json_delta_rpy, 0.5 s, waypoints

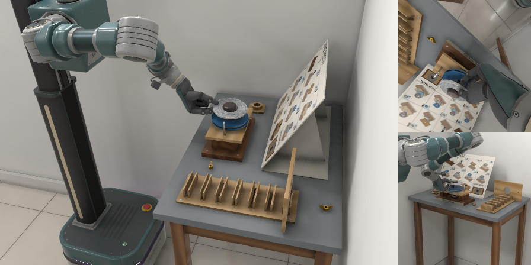R 506 16 900, 100 3 -9, -9 -3 -100, 2, tips 15 35 124, 24 54 125, 3 51 125, -10 43 56, -22 42 51. Base. Camera 842 -1023 1540, -29 77 -56, 95 32 -5

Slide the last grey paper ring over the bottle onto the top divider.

{"arm": {"position": {"x": 0.9, "y": 0.0, "z": 0.7}, "grip": 0.14, "thumb": {"thumb_x": -0.1, "thumb_y": -7.2, "thumb_z": -0.6}, "index": {"index_x": 0.1, "index_y": 8.3, "index_z": 0.0}, "middle": {"middle_x": -0.7, "middle_y": 9.1, "middle_z": 0.2}, "ring": {"ring_x": -0.3, "ring_y": -0.6, "ring_z": 0.0}, "little": {"little_x": 0.8, "little_y": -0.8, "little_z": 0.8}}, "base": {"forward": 0.1, "left": -0.2, "turn_left": 0.0}}
